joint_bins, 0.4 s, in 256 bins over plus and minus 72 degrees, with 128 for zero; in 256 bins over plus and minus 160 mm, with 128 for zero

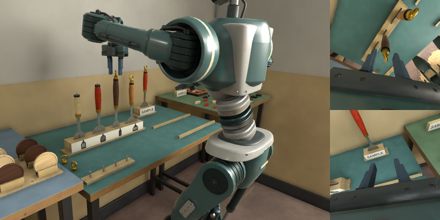R joints 32 79 -61 129 0 -54 87, 474 -331 208, 87 -7 -50, -9 -100 0, 42. L joints 100 17 -94 69 100 -93 165, 545 77 322, 0 0 -100, -92 -39 0, 39. Torso joints 422. Base. Camera -373 782 502, 62 -72 -30, -75 -66 4

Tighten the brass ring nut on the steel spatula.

128 128 128 128 128 128 128 98 128 128 127 128 129 128 103 0 128 128 128 128
